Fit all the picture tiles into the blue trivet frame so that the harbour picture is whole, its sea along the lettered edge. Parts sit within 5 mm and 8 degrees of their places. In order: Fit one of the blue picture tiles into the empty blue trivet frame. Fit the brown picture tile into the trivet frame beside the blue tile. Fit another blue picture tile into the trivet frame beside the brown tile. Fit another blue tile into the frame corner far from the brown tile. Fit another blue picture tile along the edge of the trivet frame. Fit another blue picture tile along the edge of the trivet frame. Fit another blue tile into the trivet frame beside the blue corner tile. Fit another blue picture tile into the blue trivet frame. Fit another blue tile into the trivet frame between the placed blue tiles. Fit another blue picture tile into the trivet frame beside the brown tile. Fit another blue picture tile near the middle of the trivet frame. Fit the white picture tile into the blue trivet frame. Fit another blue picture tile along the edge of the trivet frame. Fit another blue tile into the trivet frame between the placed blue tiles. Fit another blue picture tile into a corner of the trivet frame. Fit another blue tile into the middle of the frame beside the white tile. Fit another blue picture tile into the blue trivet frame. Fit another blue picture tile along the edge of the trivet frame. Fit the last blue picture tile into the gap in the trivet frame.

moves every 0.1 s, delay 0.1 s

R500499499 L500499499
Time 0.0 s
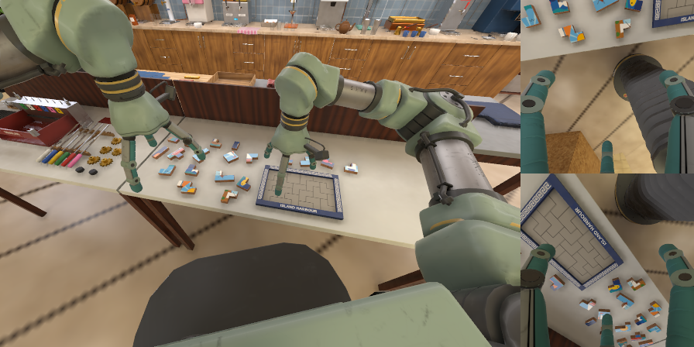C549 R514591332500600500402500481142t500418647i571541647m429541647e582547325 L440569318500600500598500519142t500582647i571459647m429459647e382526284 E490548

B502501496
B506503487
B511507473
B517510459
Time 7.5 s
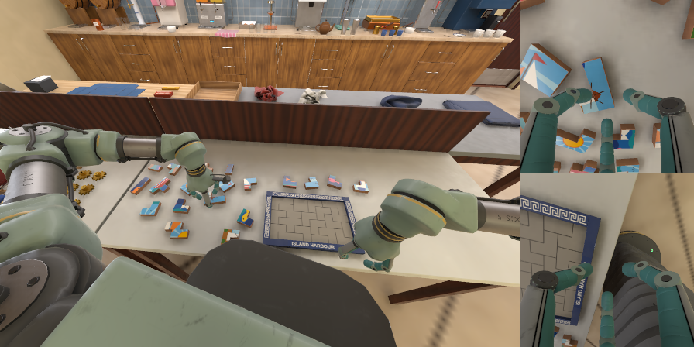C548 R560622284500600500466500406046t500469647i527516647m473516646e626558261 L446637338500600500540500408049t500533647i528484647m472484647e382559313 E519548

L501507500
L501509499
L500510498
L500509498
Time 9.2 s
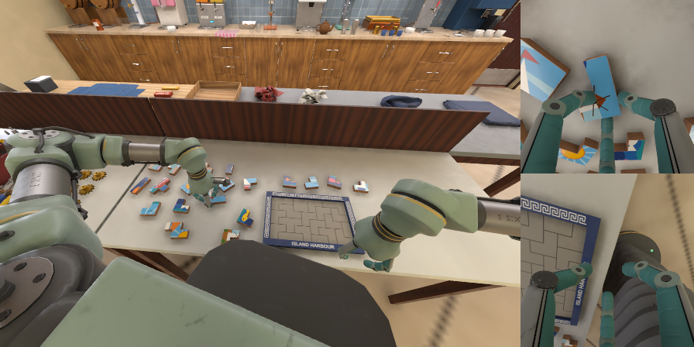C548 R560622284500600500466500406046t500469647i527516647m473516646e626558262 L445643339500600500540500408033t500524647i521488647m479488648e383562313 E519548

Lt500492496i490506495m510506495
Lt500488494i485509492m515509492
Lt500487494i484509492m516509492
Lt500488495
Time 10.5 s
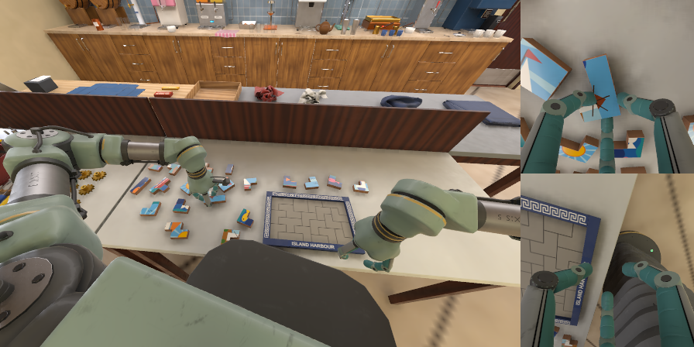C548 R560622284500600500466500406046t500469647i527516647m473516646e626558261 L445641339500600500540500408030t500522646i520488647m480488647e383561313 E519548

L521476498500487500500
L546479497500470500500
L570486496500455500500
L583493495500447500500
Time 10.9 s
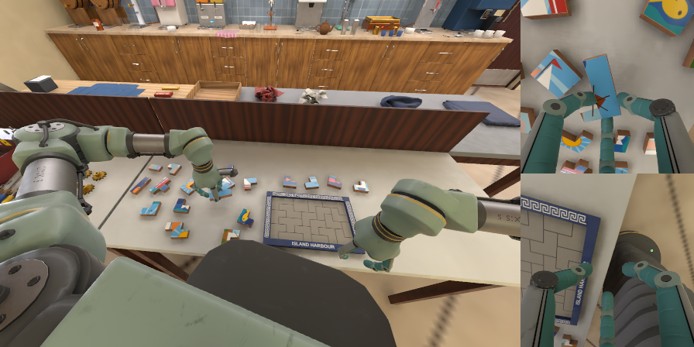C548 R560621284500600500466500406046t500469647i527516647m473516646e626558262 L455634339500600500560500420030t500522646i520488647m480488647e387560317 E519548

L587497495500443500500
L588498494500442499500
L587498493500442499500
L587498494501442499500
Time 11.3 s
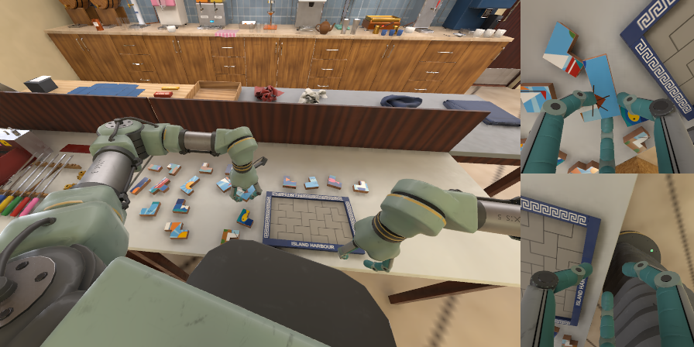C549 R560622284500600500466500406046t500469647i527516647m473516646e626558261 L486633338500600500597500477030t500522646i520488647m480488647e412567331 E519548

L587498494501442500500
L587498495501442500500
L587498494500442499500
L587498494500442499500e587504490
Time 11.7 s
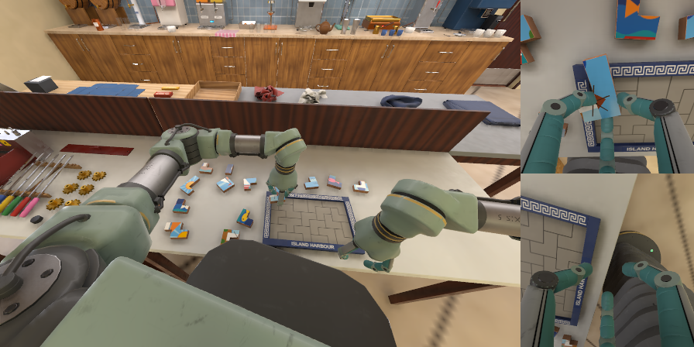C548 R560622284500600500466500406046t500469647i527516647m473516646e625558261 L517633336499600500588501548030t500522646i520488647m480488647e443574336 E519548

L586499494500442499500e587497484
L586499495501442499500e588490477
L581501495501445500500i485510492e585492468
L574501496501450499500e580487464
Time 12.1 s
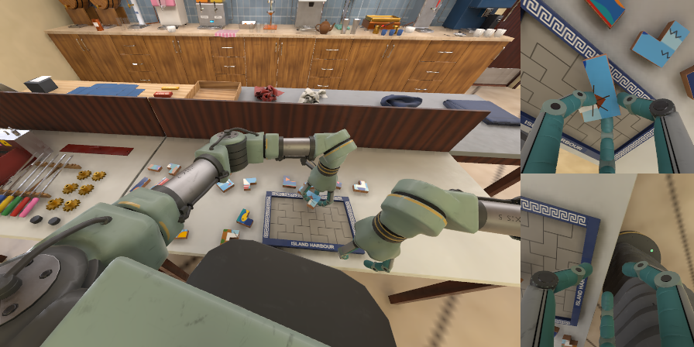C548 R560621284500600500466500406046t500469647i527516647m473516646e625558261 L549633335500600499534501594030t500522646i520488647m480488647e475574331 E519548

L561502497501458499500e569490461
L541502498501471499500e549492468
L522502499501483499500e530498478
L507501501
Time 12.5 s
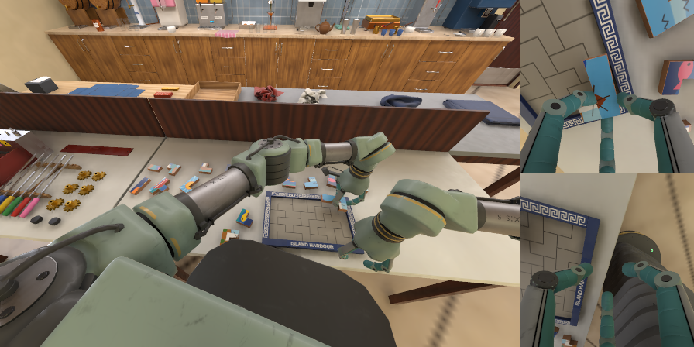C548 R559622284500600500466500406046t500469647i527516647m473516646e625558262 L570634334499600499486501599030t500522646i520488646m480488646e500571318 E519548

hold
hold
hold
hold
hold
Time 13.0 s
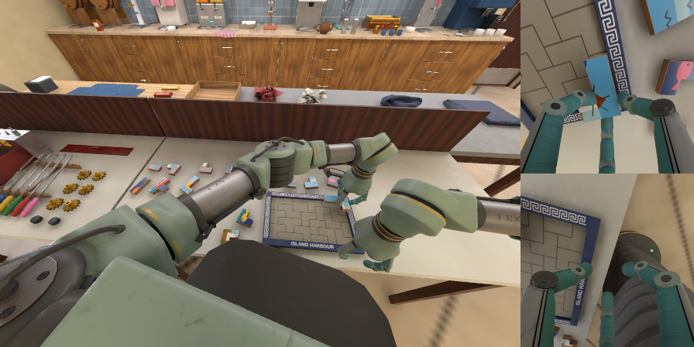C548 R559621284500600500466500406046t500469647i527516647m473516646e625558262 L571635334500600500483500599030t500522646i520488646m480488646e503571316 E519548

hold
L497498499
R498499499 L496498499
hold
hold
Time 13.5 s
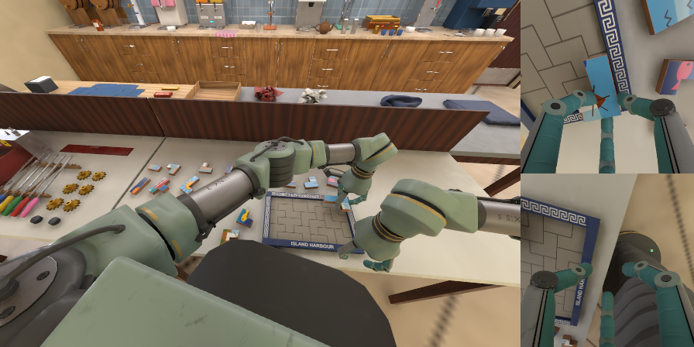C548 R559622284500600500466500406046t500469647i527516647m473516646e625558262 L571635334500600500483500599030t500522646i520488646m480488646e502571316 E519548

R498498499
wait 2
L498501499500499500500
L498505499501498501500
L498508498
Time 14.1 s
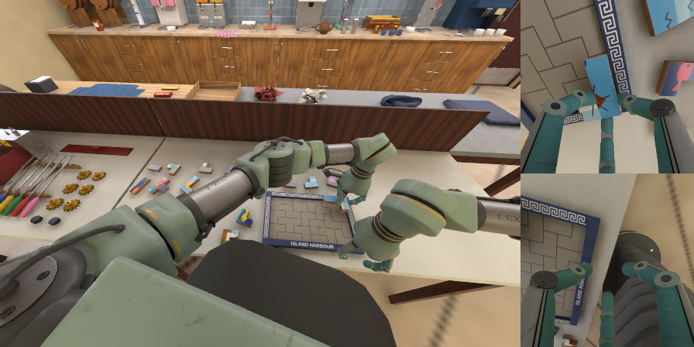C548 R559621284500600500466500406046t500469647i527516647m473516646e625558262 L571635334500600500482500598030t500522646i520488646m480488646e502571317 E519548

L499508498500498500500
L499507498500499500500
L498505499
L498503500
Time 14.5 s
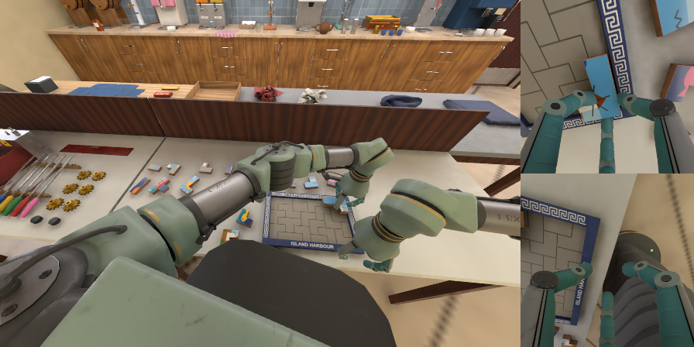C548 R559621284500600500466500406046t500469647i527516647m473516646e625558262 L571639334499600501480499598030t500522646i520488646m480488646e503573315 E519548

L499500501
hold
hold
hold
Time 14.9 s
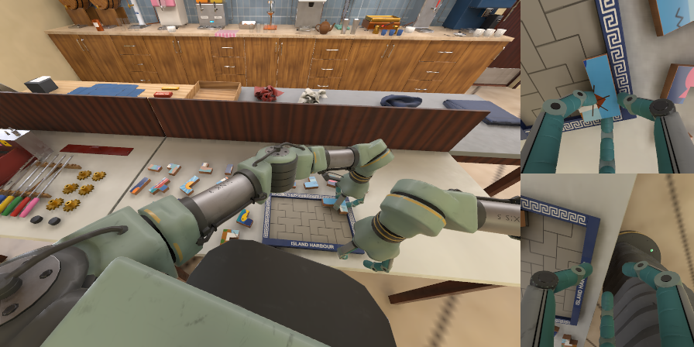C548 R559621284500600500466500406046t500469647i527516647m473516646e625558262 L571640334499600501481499598030t500522646i520488646m480488646e503573315 E519548

Lt500489495m514508493
Lt500495498i493504497m507504497
Lt500501500i500500501m500500501
Lt500501500i501499500m499499500
Lt500502500i502499500m498499500
Lt500503500i503498499m497498499
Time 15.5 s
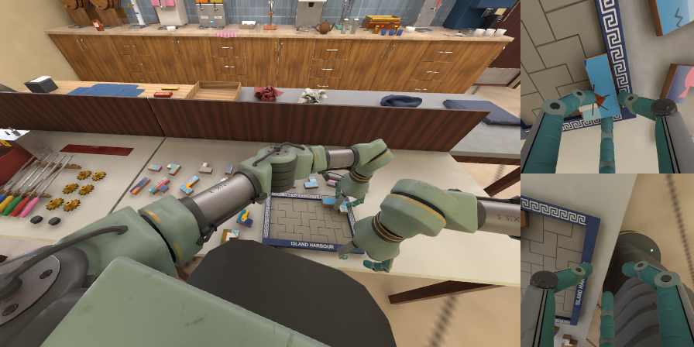C548 R559621284500600500466500406046t500469647i527516647m473516646e625558262 L571639334499600501481499598034t500524647i522487647m479488647e503573315 E519548

L499499499t500506500i505497500m495497500
Li504498500
hold
hold
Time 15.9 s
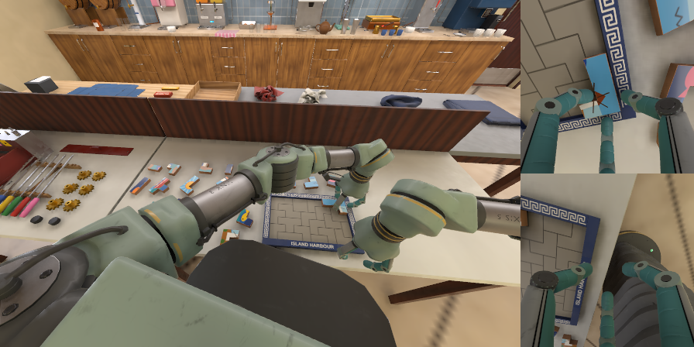C548 R559621284500600500466500406046t500469647i527516647m473516646e625558262 L571640335499600501481499598044t500530647i527485647m475485647e504573314 E519548

hold
L498496499m498499500
L498492499
R495499500 L496486500m499500500
R490500502 L493482500
R474503505 L478483504
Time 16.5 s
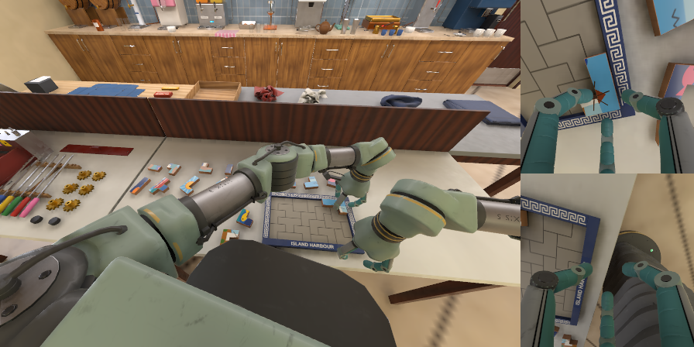C548 R559621284500600500466500406046t500469647i527516647m473516646e625558262 L571638335499600501481499598046t500531647i527485647m473484647e503572315 E519548

R456506510 L455486510
R436508515 L433491517500499499500
R423510518 L421495519
R417511519 L417498519499498500500e421508530
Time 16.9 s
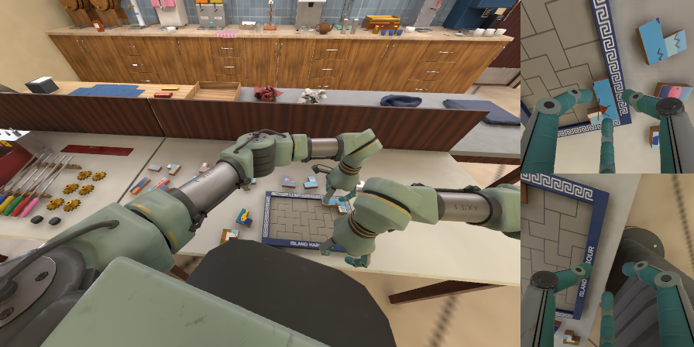C548 R545624287500600500466500406046t500469647i527516647m473516646e613562276 L558633338500600501480499598046t500531647i527485647m473484647e488571326 E519548

R416512517 L417499518
R416511517 L417499518
R416511517 L418499519500499500500
R416511519 L418499520
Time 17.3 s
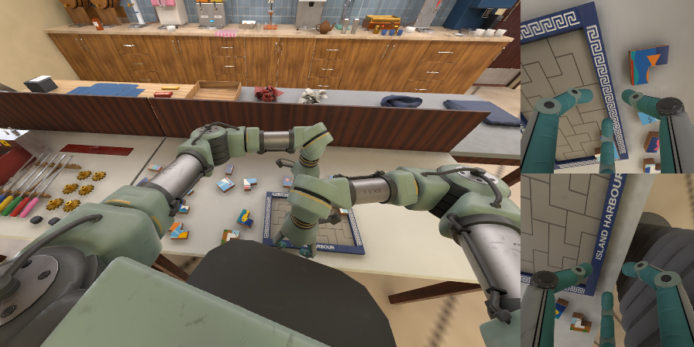C549 R516628294501600500466500406046t500469647i527516647m473516646e585568294 L529633345500600501478499598046t500531647i527485647m473484647e459573335 E519548

R416511519 L418499520
R419510518 L418498520499499501500
R425507516501499501500 L418498519
R440506513 L419498519500498501500
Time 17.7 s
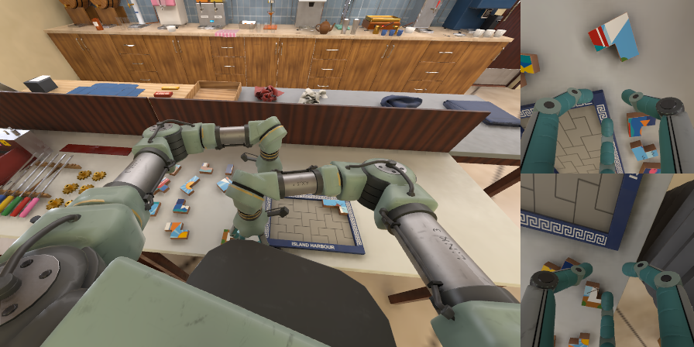C549 R486633301501600500466500406046t500469647i527516647m473516646e555572302 L499633352500600501477499597046t500531647i527485647m473484647e431571335 E519548

R461505508 L419498519
R481504504 L419498519
R494502501 L420498520500499500500
L420499520
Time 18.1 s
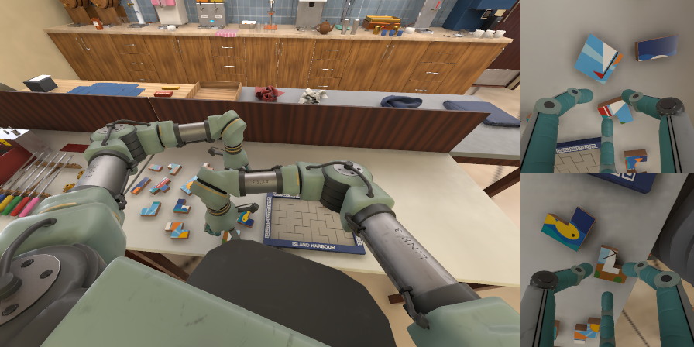C549 R469635305501600500467500406046t500469647i527516647m473516646e539572301 L470633359500600501476499597046t500531647i527485647m473484647e407568328 E519548

L419499520500498500500
L418499519
L418498519
L418498519500499501500
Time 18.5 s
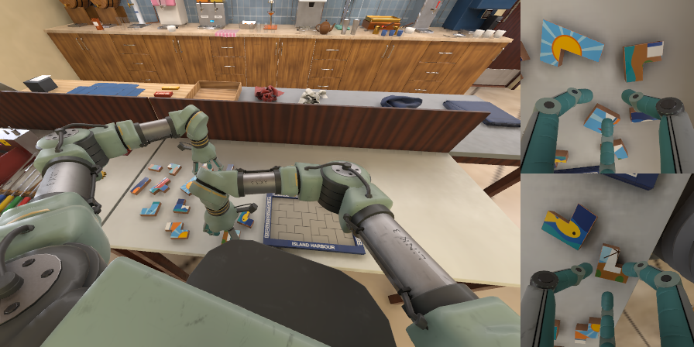C549 R469636305500600500467500406046t500469647i527516647m473516646e539573301 L440633367501600500474500597046t500531647i527485647m473484647e390565318 E519548

L419498519
L419499519500498501500
L419500519
L421502519
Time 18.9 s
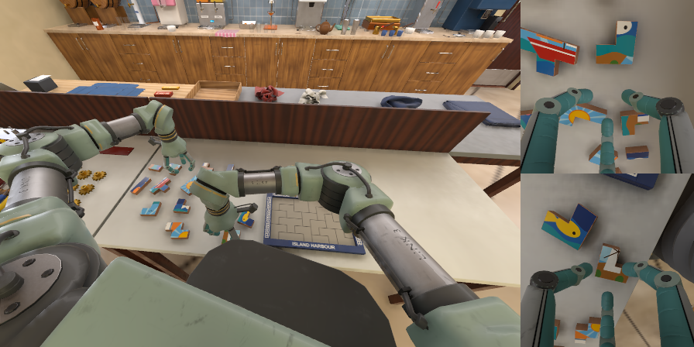C549 R469636305500600500467500406046t500469647i527516647m473516646e539573301 L410633374500600500473500596046t500531647i527485647m473484647e382562310 E519548

L427504517501499500500
L441505513
L461505508
L480503504
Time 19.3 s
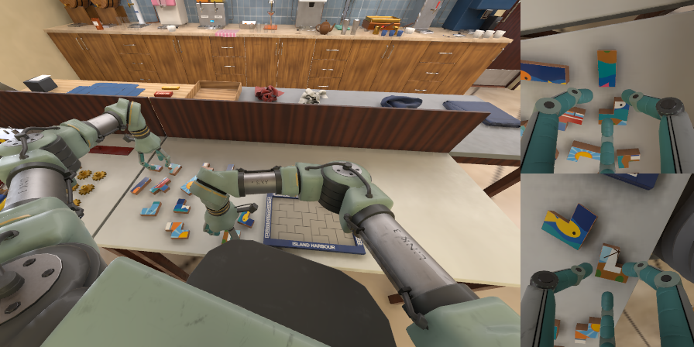C549 R469636305500600500467500406046t500469647i527516647m473516646e539573301 L383635381501600500471500596046t500531647i527485647m473484647e382563311 E519548

hold
hold
L501498498
hold
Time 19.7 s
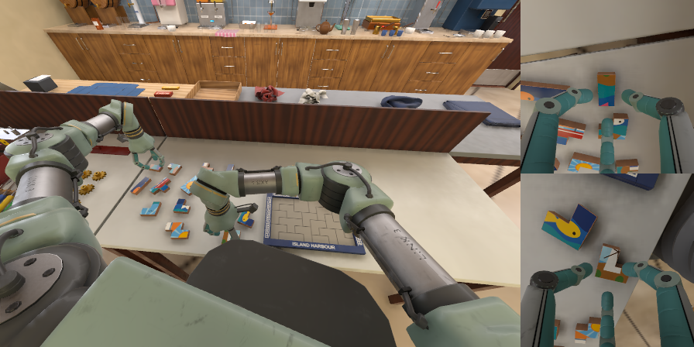C549 R469636305500600500467500406046t500469647i527516647m473516646e539573301 L378636382501600500471500596046t500531647i527485647m473484647e384563312 E519548

hold
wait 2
L503498498
R502498498 L504498497
hold
